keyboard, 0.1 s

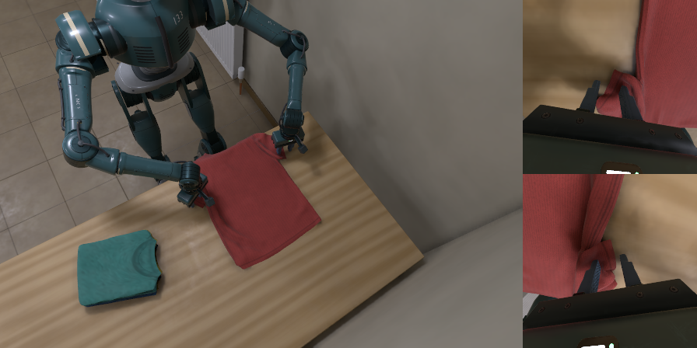R -137 1189 466, -1 100 1, -50 1 -87, 36. L 187 1186 682, 0 100 1, -94 0 -33, 35. Base. Camera 2010, 7 90 43, 100 -8 0

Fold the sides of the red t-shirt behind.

L> f1
